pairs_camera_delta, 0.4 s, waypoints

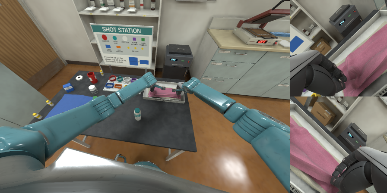R 247 -21 729, 0 61 79, 14 -78 61, 0, tips 18 44 122, 21 56 123, 4 45 125. L 52 -45 737, 0 63 78, -14 77 -62, 0, tips 13 -45 123, 23 -56 127, 4 -60 126. Base. Camera 608, 0 -63 -78

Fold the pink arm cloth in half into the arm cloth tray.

R: position x=+2 y=+0 z=+16 rotation rx=+1.7 ry=+0.2 rz=-0.2 thumb thumb_x=+2 thumb_y=+25 thumb_z=-13 index index_x=-1 index_y=-15 index_z=-7 middle middle_x=+0 middle_y=-10 middle_z=-6 | L: position x=+0 y=+0 z=+0 thumb thumb_x=+1 thumb_y=+2 thumb_z=+1 index index_x=+0 index_y=+5 index_z=-1 middle middle_x=+0 middle_y=+8 middle_z=-1 | base forward=+0 left=+0 turn_left=+0.0
